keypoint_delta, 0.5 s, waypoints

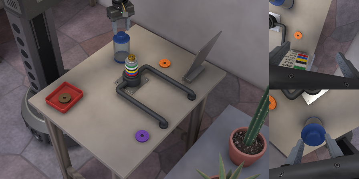R -58 935 1209, 0 100 0, -88 0 -48, 50. L 147 793 1299, 0 100 0, 62 0 79, 110. Base. Camera 1119, 0 74 67, 100 0 0

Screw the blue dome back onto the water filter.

R497503511494500509505500492 L500500500 B500500500
